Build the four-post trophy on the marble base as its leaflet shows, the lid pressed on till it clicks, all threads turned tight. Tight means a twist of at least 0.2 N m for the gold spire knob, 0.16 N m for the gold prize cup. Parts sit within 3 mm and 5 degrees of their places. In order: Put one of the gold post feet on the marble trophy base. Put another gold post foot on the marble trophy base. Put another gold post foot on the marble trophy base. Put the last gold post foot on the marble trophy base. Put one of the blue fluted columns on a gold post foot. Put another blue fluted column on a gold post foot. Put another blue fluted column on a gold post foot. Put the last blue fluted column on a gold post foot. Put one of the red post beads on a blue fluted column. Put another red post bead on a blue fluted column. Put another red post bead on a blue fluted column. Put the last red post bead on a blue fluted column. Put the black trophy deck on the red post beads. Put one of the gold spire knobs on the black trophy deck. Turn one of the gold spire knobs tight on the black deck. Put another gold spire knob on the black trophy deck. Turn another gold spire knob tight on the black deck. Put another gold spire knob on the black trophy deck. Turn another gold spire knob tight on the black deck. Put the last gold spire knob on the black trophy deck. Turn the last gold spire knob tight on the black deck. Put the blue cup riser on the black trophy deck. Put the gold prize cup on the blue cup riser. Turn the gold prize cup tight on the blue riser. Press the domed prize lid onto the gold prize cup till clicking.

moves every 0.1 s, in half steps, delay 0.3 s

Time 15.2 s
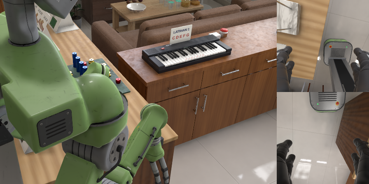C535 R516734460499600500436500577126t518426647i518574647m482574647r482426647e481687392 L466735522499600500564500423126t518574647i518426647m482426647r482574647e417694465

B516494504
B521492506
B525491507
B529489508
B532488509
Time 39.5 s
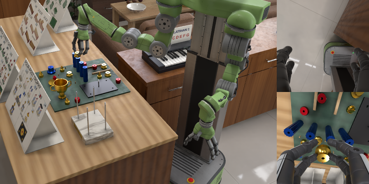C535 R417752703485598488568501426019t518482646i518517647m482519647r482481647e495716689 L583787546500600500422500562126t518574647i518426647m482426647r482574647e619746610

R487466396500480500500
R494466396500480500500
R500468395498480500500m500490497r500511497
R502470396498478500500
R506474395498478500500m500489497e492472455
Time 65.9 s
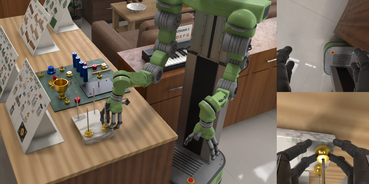C535 R472781576477596482562501422044t518470647i518530647m482519644r482480643e526748648 L584787545500600500422500562126t518574647i518426647m482426647r482574647e619745611

Rm500506502r500494502
Rm500507503r500493502
Rm500506502r500494502
hold
hold
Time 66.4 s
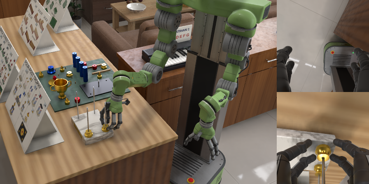C535 R472781576477596482562501422044t518470647i518530647m482525645r482475645e526748648 L584787545500600500422500562126t518574647i518426647m482426647r482574647e619745611

R501468502
R501436502
R500412500
R500396500
R500388502
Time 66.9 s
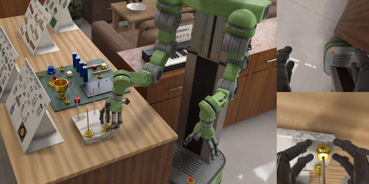C535 R472777576477596482562500422044t518470647i518530647m482529646r482470647e525746647 L584787545500600500422500562126t518574647i518426647m482426647r482574647e619745611

R497388503
R489392510500502498500
R477394519500504498500t500502500i500498500m500499500r500502500
R459408534t500505499i500494499m500495499r500506499
R442426546502504500500t500502500i500498500m500499500r500501500
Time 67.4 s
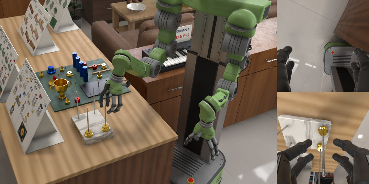C535 R471748576477595482562500422044t518470647i518530647m482529646r482470647e520729641 L584787545500600500422500562126t518574647i518426647m482426647r482574647e619745611

R427450557502506499500
R419474565500506498500m500501501e467458525 Le500502500
R414496568500506500500i500501500r500499500e465480527
R416508569500506500500e460500521
R420514572500506500500e458508521
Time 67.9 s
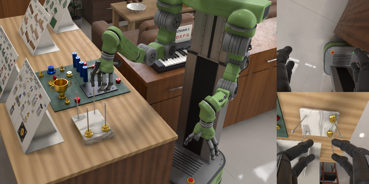C535 R456729588478596484559500419039t518473647i518527647m482528646r482472646e512713644 L584787545500600500422500562126t518574647i518426647m482426647r482574647e619745611

R423516574500506500500e463506526
R430518580502506500500e468504530
R437518586501506502500e476502533
R444520592500506502500e479504538
R451518595500508500500
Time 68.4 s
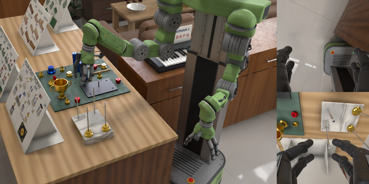C535 R433732607478596485554499416039t518472647i518528647m482528647r482472646e502713651 L584787545500600500422500562126t518574647i518426647m482426647r482574647e619746610

R460520600502508500500
R468520601502506500500
R478520604500506500500
R484520605500506500500
R492520607502506499500
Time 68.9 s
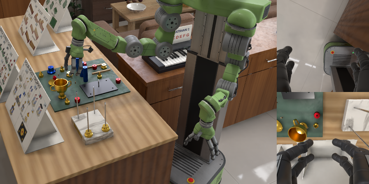C535 R419738633478597487549499413039t518472647i518528647m482528647r482472646e497715662 L584787545500600500422500562126t518574647i518426647m482426647r482574647e619746610

R498522606502508499500
R504522606502508500500
R512522606502506500500
R523524604502506499500
R530526601502508499500
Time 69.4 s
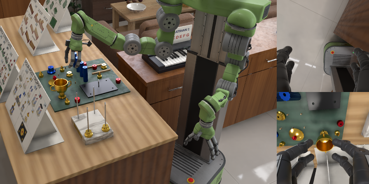C535 R416744662478597488544499410039t518472647i518528647m482528647r482472646e498719674 L583787546500600500422500562126t518574647i518426647m482426647r482574647e619746610

R538528599502508499500e534512531
R546528595502506499500
R553528588500506500500
R562530584500506498500
R569530582502506499500
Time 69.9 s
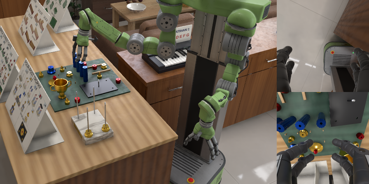C535 R423752691478597490538499407039t518472647i518528647m482528647r482472646e507723683 L583787546500600500422500562126t518574647i518426647m482426647r482574647e619745610

R572528578502506499500
R573530575502506499500
R573532575500508498500
R573536573500508498500
R568542569
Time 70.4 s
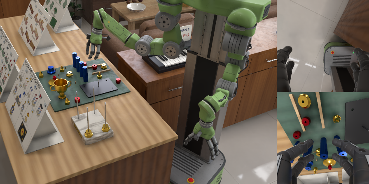C535 R440760714478597492533500405039t518472647i518528647m482528647r482472646e520729687 L583787545500600500422500562126t518574647i518426647m482426647r482574647e619745610

R548546548502504499500
R529544527
R512528511
hold
hold
